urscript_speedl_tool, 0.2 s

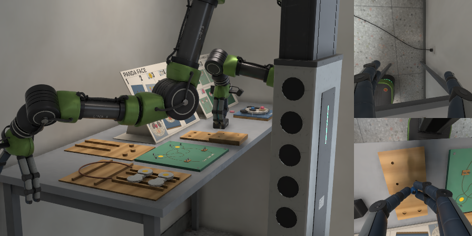R 167 417 1758, -3 100 -8, -43 -9 -90, 5, tips 0 -12 145, 12 9 147, -12 11 146. L -405 428 1102, -17 99 -3, -81 -12 57, 126, tips 0 75 145, 12 -74 147, -12 -74 147. Base. Camera 495, 0 23 97, 100 0 0

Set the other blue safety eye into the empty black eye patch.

speedl(in_tool([0.050, -0.170, -0.136, -0.02, 0.12, 0.14]), a=5) # right
rq_move(255) # right
set_thumb([0.000, 0.000, 0.000]) # right
set_index([0.000, 0.000, 0.000]) # right
set_middle([0.000, 0.000, 0.000]) # right
speedl(in_tool([0.000, 0.000, 0.000, 0.00, 0.00, 0.00]), a=5) # left
rq_move(0) # left
set_thumb([0.000, 0.000, 0.000]) # left
set_index([0.000, 0.000, 0.000]) # left
set_middle([0.000, 0.000, 0.000]) # left
set_base([0.000, 0.000, 0.00])
